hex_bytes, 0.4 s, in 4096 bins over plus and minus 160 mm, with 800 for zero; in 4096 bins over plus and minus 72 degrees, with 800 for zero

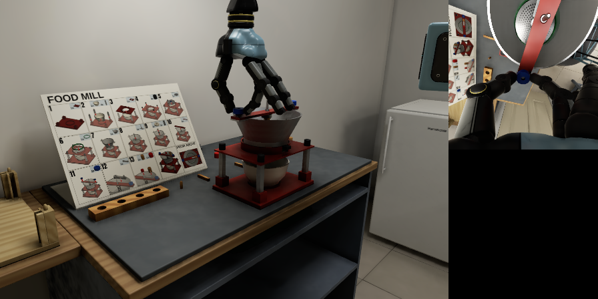R 37 135 812, 0 100 0, 85 0 -53, 24, tips 0 -25 176, 30 117 163, 0 23 178, -30 118 163. Base. Camera 393, 0 29 96, 100 0 0

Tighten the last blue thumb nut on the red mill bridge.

7FA8047FF801801CBFF05800800800800786850800800800800789850800800800
